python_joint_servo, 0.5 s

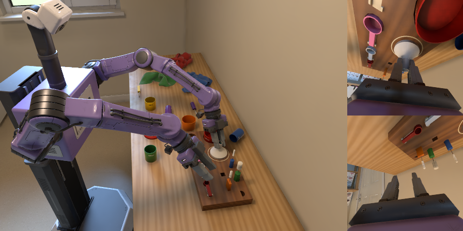R joints 146 17 26 97 83 43 -110, 662 -204 182, 69 -14 -71, 20 98 0, 37. L joints 115 3 36 53 -6 -52 -20, 702 30 88, 30 -39 -87, 79 62 0, 19. Torso joints 692. Base. Camera 634 -765 844, -13 78 -61, 99 16 0
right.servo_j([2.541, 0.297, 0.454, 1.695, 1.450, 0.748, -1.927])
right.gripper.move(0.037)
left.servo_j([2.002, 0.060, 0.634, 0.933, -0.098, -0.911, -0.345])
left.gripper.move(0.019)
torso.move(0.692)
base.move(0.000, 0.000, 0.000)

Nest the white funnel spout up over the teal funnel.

left.servo_j([2.000, 0.053, 0.631, 0.923, -0.097, -0.924, -0.338])
left.gripper.move(0.033)
